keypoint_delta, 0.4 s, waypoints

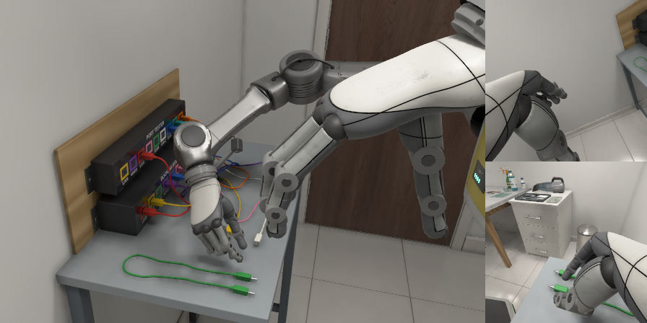R 12 528 656, 55 82 -12, -22 1 -97, 11, tips 15 31 134, 16 70 135, 7 47 80, -11 43 71. L 97 189 286, 0 100 0, 100 0 -8, 104, tips 9 10 133, 25 -112 135, 6 -113 135, -11 -113 131. Base. Camera 585, 2 46 89, 100 -4 0

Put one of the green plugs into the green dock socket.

R489514499500500490501499499t500500500i500500500m500500499r500500500 L500500500499501500499500500 B500500500
